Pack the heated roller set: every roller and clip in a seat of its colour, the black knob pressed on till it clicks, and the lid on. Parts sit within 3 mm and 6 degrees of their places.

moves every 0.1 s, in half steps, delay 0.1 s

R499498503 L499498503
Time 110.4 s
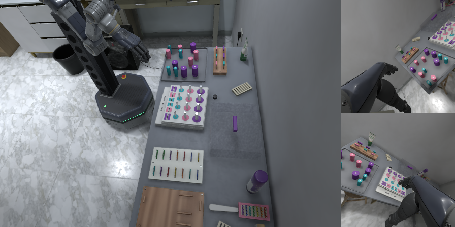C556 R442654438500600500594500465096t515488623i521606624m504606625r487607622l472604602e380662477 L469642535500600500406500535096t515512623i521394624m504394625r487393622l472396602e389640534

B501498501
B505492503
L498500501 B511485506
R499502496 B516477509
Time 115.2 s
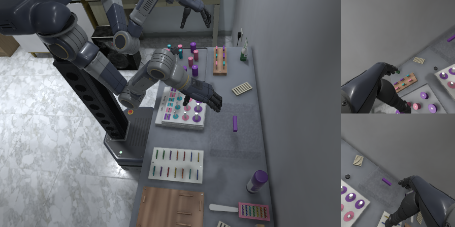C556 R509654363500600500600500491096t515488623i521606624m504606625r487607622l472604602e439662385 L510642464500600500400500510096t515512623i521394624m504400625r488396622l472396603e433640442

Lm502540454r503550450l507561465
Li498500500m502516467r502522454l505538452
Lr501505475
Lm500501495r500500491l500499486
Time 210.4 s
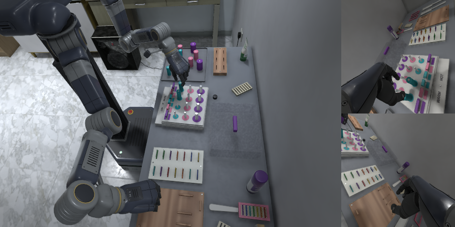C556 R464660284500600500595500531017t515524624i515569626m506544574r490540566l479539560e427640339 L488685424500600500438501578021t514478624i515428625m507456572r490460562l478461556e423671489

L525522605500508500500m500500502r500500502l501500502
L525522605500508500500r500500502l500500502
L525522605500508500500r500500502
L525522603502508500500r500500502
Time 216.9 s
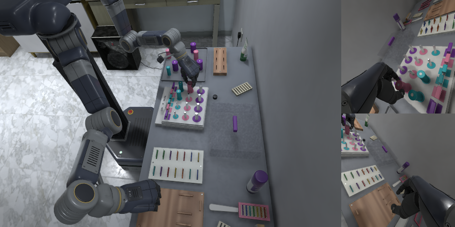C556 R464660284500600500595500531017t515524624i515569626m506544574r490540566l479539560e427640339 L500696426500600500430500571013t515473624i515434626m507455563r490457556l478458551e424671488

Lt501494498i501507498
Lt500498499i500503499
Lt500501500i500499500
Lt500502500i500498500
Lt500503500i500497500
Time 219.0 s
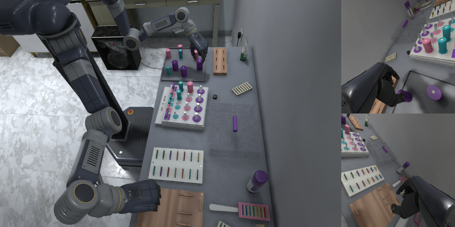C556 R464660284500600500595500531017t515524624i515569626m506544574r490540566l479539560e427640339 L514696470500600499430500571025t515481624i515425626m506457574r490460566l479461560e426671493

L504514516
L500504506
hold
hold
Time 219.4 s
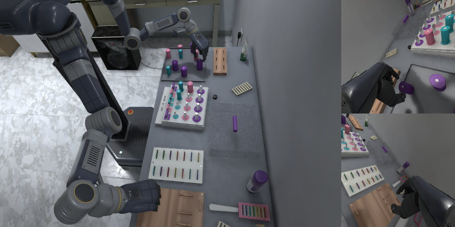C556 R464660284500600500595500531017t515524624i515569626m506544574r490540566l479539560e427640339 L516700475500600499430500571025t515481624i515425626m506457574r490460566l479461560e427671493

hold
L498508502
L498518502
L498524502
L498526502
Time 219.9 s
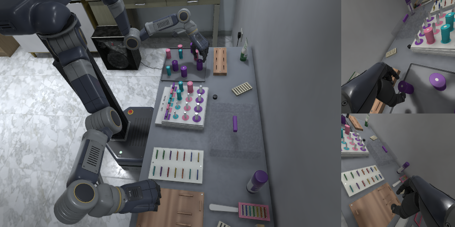C556 R464660284500600500595500531017t515524624i515569626m506544574r490540566l479539560e427640339 L516702475500600500430500571025t515481624i515425626m506457574r490460566l479461560e426671494

L498520502
L500510502
hold
hold
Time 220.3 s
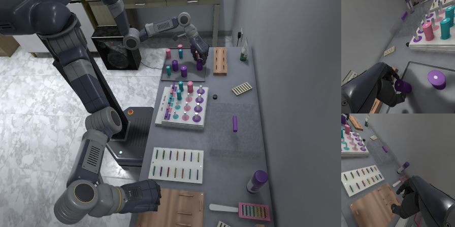C556 R464660284500600500595500531017t515524624i515569626m506544574r490540566l479539560e427640339 L516706475500600500430500571025t515481624i515425626m506457574r490460566l479461560e425672494

L498498502
hold
Lt500497501i500505500
Lt500496501i500506500
Li500506500
Lt500495500i500506500
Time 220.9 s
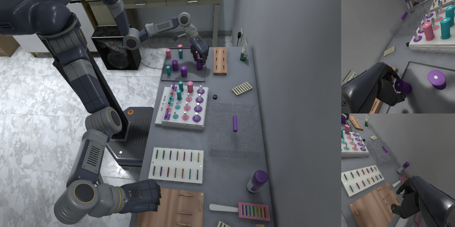C556 R464660284500600500595500531017t515524624i515569626m506544574r490540566l479539560e427640339 L516706475500600500430500571022t515479625i515428626m506457574r490460566l479461560e425672494

Lt500494500i500502500
Lt501495499i501505499
L498496500t501489497i501512497m500500498r500500498l501499498
L498486492t501484495i502519494m500500497r500500497
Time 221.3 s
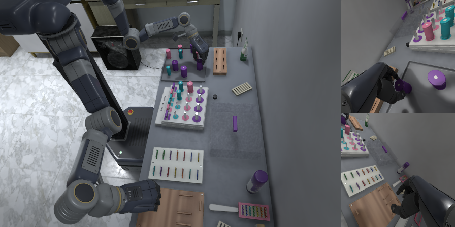C556 R464660284500600500595500531017t515524624i515569626m506544574r490540566l479539560e427640339 L516706475500600500430500571018t515476625i515430626m506457574r490460566l479461560e425672494

L497474476t501483495m500500497l501500497
L495466450t501482496i503518495m500500497r500500497l501500497
L496460428t501482495m500500497r500500497
L494458418m500500497l500500498
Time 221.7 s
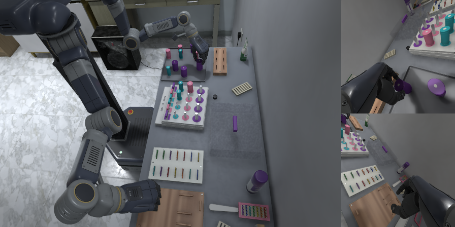C556 R464660284500600500595500531017t515524624i515569626m506544574r490540566l479539560e427640339 L515701469500600500430500571017t515476624i515432625m506457571r490460563l479461557e425671493

L494458416m500500497r500500497l500500498
L494458416
L494458416m500500497r500499497l500499498
L494458414e523486463
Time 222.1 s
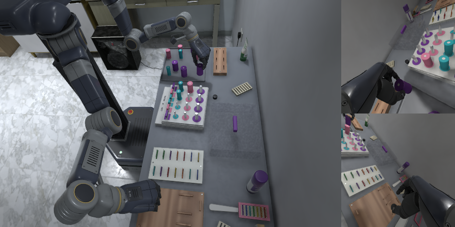C556 R464660284500600500595500531017t515524624i515569626m506544574r490540566l479539560e427640339 L514692450500600500430500571016t515476624i515432625m506457567r490460559l479461554e429670489

L492458414m500500497r500499498l500499498
L492460418
L494466426
L495486448m500499499r500499499l500499499
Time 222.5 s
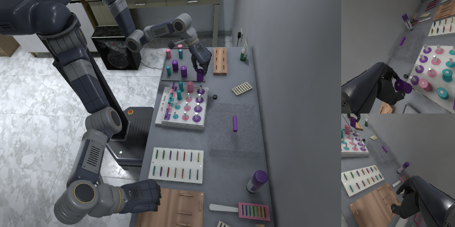C556 R464660284500600500595500531017t515524624i515569626m506544574r490540566l479539560e427640339 L513683431500600500430500571016t515476624i515432625m506457564r490459557l479459552e435667481

L497508474
L498510492
L498504500m500499499r499498499
hold
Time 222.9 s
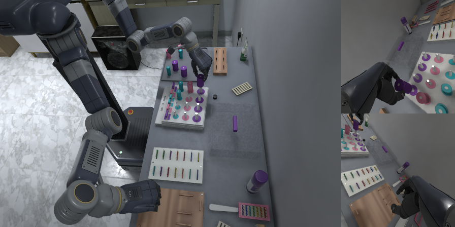C556 R464660284500600500595500531017t515524624i515569626m506544574r490540566l479539560e427640339 L513683423500600500430500571017t515475624i515432625m506456563r490458556l478458551e436665478

hold
hold
L500502502
L502506502
L500510504
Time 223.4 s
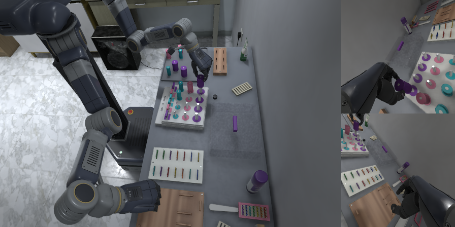C556 R464660284500600500595500531017t515524624i515569626m506544574r490540566l479539560e427640339 L513684423500600500430500571017t515475624i515432625m506455562r490457556l478458551e436665478

L498514504
L498526502
L498538502
L498542502
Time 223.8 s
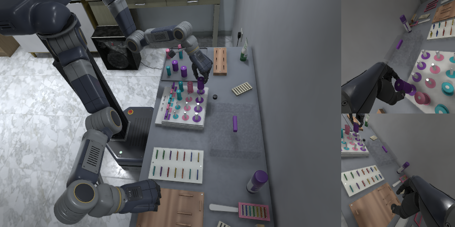C556 R464660284500600500595500531017t515524624i515569626m506544574r490540566l479539560e427640339 L513689423500600500430500571017t515475624i515432625m506455562r490457556l478458551e435666479

L498536502
L498522502
L498510502
L498502502
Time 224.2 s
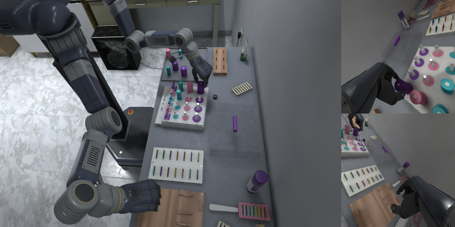C556 R464660284500600500595500531017t515524624i515569626m506544574r490540566l479539560e427640339 L513696423500600500430500571017t515475624i515432625m506455562r490457556l478458551e433667481

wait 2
Lt501487497i502514496
Lt500496499i500505499
Lt500501500i500499500
Lt500502500i500498500
Lt500503500i500497500
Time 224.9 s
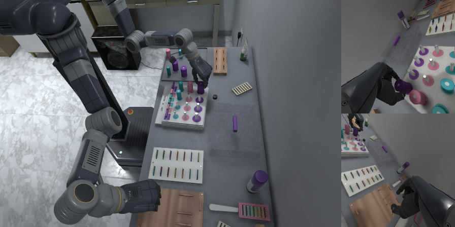C556 R464660284500600500595500531017t515524624i515569626m506544574r490540566l479539560e427640339 L513696423500600500430500571020t515477624i515430625m506455562r490457556l478458551e433667481

L498494502t500503500i500497500
L498476502
L498458510i500498500m500501505r500502504l500502504
L497458542m500502507l500501503
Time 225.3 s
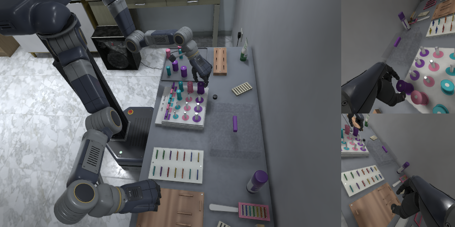C556 R464660284500600500595500531017t515524624i515569626m506544574r490540566l479539560e427640339 L513692423500600500430500571024t515480624i515427625m506455562r490457556l478458551e433667481

L498470576m500501508r500502507l501502506
L497492600m500500506r500500504
L497508608m500500505r500500504l500500503
L495518610l500500502
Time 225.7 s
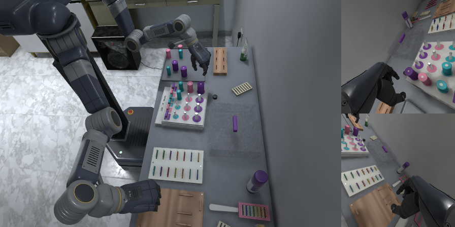C556 R464660284500600500595500531017t515524624i515569626m506544574r490540566l479539560e427640339 L513688440500600499430501571024t515480624i515426625m506457571r490459563l479461557e432668485

L495518608m500500502r500500502
L497518608r500500502
L497518608l501500501
L497518610r500501501
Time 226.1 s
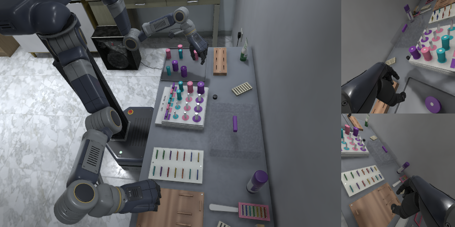C556 R464660284500600500595500531017t515524624i515569626m506544574r490540566l479539560e427640339 L512692464500600499430500571024t515480624i515426625m506457574r490459565l478461559e427671492

L497518610502500500500
L495520608
L495518600e512498502
L498518574
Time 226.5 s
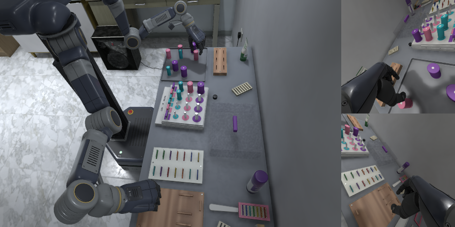C556 R464660284500600500595500531017t515524624i515569626m506544574r490540566l479539560e427640339 L512696488500600500430500571024t515480624i515426625m506457574r490460566l479461559e425672495

L499520544
L497514522
L498504508
hold
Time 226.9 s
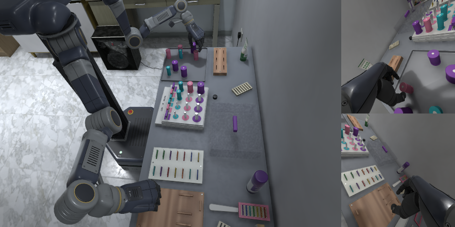C556 R464660284500600500595500531017t515524624i515569626m506544574r490540566l479539560e427640339 L512700496500600500430500571024t515480624i515426625m506457574r490460566l479461559e427671495

hold
L498500502
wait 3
L498508502t500498500i500503500
L498516502t501492499i501508499m500500499r500500499l500500499
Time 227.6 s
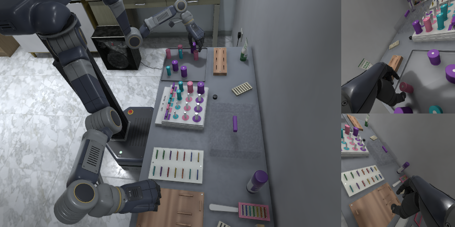C556 R464660284500600500595500531017t515524624i515569626m506544574r490540566l479539560e427640339 L512700496500600500430500571024t515480624i515426625m506457574r490460566l479461559e427671496

L498524502t500497500i500503500m500500501r501500500l500501500
L498526502t501491498i501509498m500500498r500500498l500500499
L500520502t499502501i499497501m500500501r500500501l500500501
L498510502
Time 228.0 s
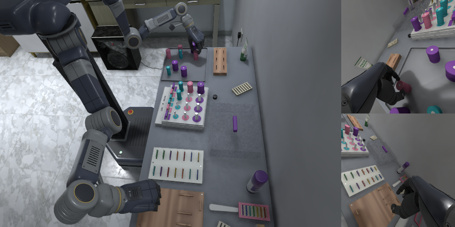C556 R464660284500600500595500531017t515524624i515569626m506544574r490540566l479539560e427640339 L512705496500600500430500571014t516474623i516433625m506457573r490460565l479461559e425672496

Lt499505501i499495501
Lt500502500
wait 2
Lt500495500i500506500
hold
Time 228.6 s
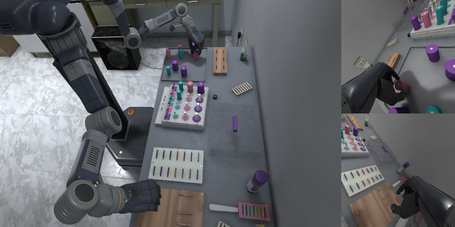C556 R464660284500600500595500531017t515524624i515569626m506544574r490540566l479539560e427640339 L512706496500600500430500571021t515478624i515428626m506457574r490460566l478461560e425672496

Lt500495500i500507500
Lt500495500i500507500
Lt500498499i500505499
L498498500t501492498i502509497m500500498r500500498l501500498
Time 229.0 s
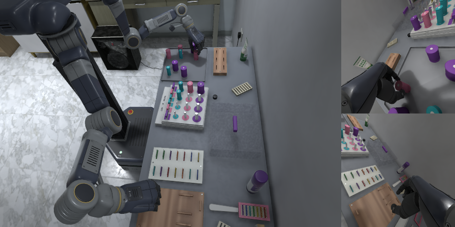C556 R464660284500600500595500531017t515524624i515569626m506544574r490540566l479539560e427640339 L512706496500600500430500571014t515474625i515434626m506457574r490460566l478461560e425672496

L496486490t501486496i502514495m500500497r500500497
L495474472t501483495i502515495m500500497l501500497
L489468446m500500497r500500497l501500497
L484464422m500500497r500500497
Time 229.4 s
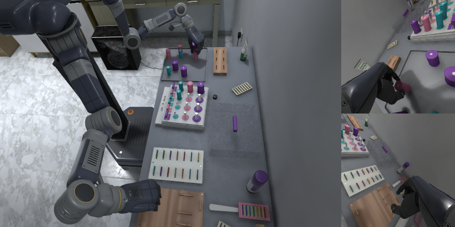C556 R464660284500600500595500531017t515524624i515569626m506544574r490540566l479539560e427640339 L511702492500600500430500571012t515473624i515436625m507457571r490460563l479461557e424672496

L482462410t502484496m500500497r500500497l501500498
L482462408m500500497r500500497l500500498
L482462408
L482462408m500500497r500499497l500500498
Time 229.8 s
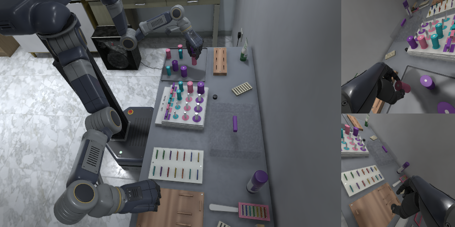C556 R464660284500600500595500531017t515524624i515569626m506544574r490540566l479539560e427640339 L507694472500600501430500571012t515473624i515436625m507456568r490460560l479461554e421672495

L482462410498500500500
L482462410m500500497l500499498
L482462408
L482462408m500499498r499499499
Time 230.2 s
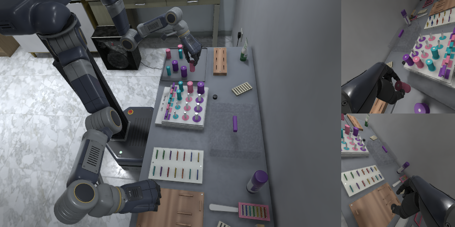C556 R464660284500600500595500531017t515524624i515569626m506544574r490540566l479539560e427640339 L504686451500600500430500571012t515473624i515436625m507456565r490459558l479460552e423672492

L482462410
L482462410m500499499l500499499e527486457
L482462410r500499499
L482466410
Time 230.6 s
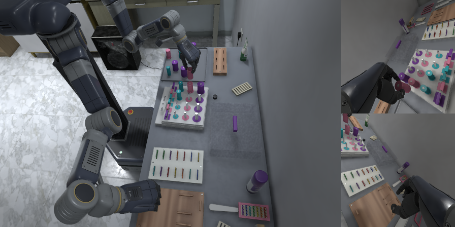C556 R464660284500600500595500531017t515524624i515569626m506544574r490540566l479539560e427640339 L500678430500600500430500571013t515473624i515436625m507455563r490458557l478459551e428670485

L482494418
L486524432
L491538460t501483495i502516495r500499499l500499500
L496536488
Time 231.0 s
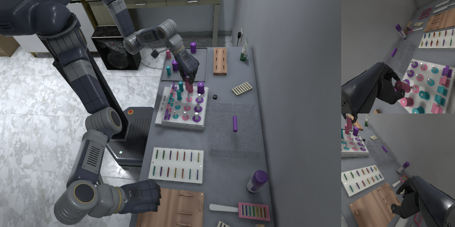C556 R464660284500600500595500531017t515524624i515569626m506544574r490540566l479539560e427640339 L497679413500600500430500571013t515473624i515436625m507455563r490458556l478459551e432667478

L498522502i503516495
L498508504
L498500502
hold
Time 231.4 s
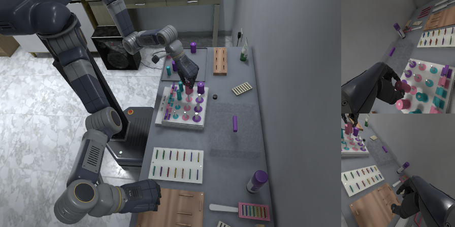C556 R464660284500600500595500531017t515524624i515569626m506544574r490540566l479539560e427640339 L497683412500600500430500571013t515473624i516436625m507455563r490457556l478458551e430668479

hold
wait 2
L498502502
L498506500
L498510500
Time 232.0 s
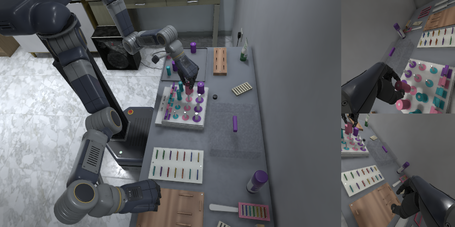C556 R464660284500600500595500531017t515524624i515569626m506544574r490540566l479539560e427640339 L497683412500600500430500571013t515473624i516436625m507455563r490457556l478458551e430668479

L498514502
L498526504
L498538504t503483495
L498542502
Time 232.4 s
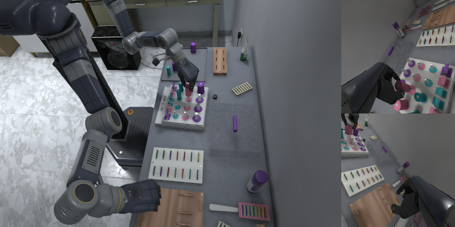C556 R464660284500600500595500531017t515524624i515569626m506544574r490540566l479539560e427640339 L497687412500600500430500571013t515473624i516436625m507455563r490457556l478458551e429668480

L498536502
L498524502
L498510502
L498502502
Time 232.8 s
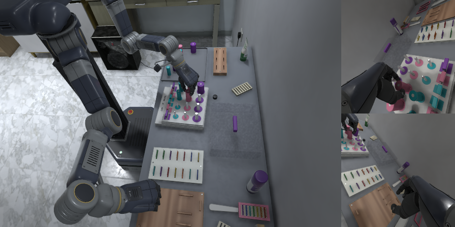C556 R464660284500600500595500531017t515524624i515569626m506544574r490540566l479539560e427640339 L497695412500600500430500571012t516473624i516436625m507455563r490457556l478458551e427669483

hold
hold
Lt501487497i501512497
Lt500496499i500504499
Lt500501500i500499500
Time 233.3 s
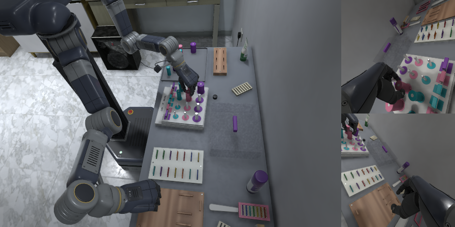C556 R464660284500600500595500531017t515524624i515569626m506544574r490540566l479539560e427640339 L497696412500600500430500571013t516473624i515435626m507455563r490457556l478458551e427669483

Lt500502500i501498500
Lt500503500i501497500
L498494502t500503500
L498480502
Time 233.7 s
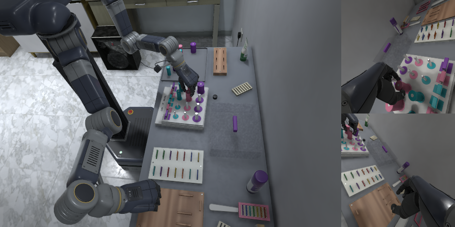C556 R464660284500600500595500531017t515524624i515569626m506544574r490540566l479539560e427640339 L497696412500600500430500571017t516476624i516432626m507455563r490457556l478458551e427669483

L498462506t500501500i499498500m500501505r500502504l501502503
L487452528m500502507l500501503
L475456551m500502508r500502507l501502506
L466482571m499500506l500501504
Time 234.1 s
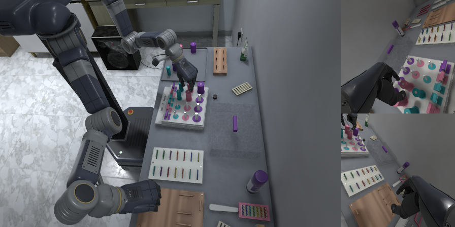C556 R464660284500600500595500531017t515524624i515569626m506544574r490540566l479539560e427640339 L495688416500600500430500571019t516477624i515430626m507457568r490459559l478459553e427669483

L460508585m499499504r500500504
L458520589m500500502r500500502l500500502
L458522589m500500502r500500502
L460522589r500500502l501500502
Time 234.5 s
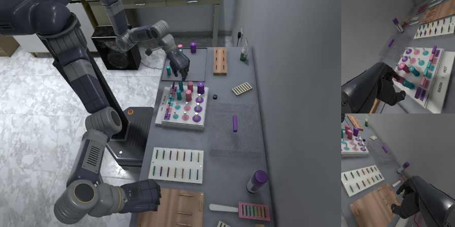C556 R464660284500600500595500531017t515524624i515569626m506544574r490540566l479539560e427640339 L487689434500600500430501571019t516477624i515429626m506457573r490459564l478460558e417673494

L460520587m500499501
L458520589
L458522589
L460522587
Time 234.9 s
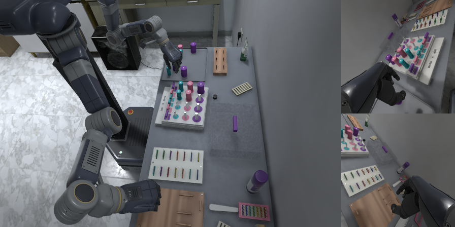C556 R464660284500600500595500531017t515524624i515569626m506544574r490540566l479539560e427640339 L478694453500600500430501571019t516477624i515429626m506456574r490459566l479460559e401672507

L462520579e435476544
L473522557
L485522534
L494512516
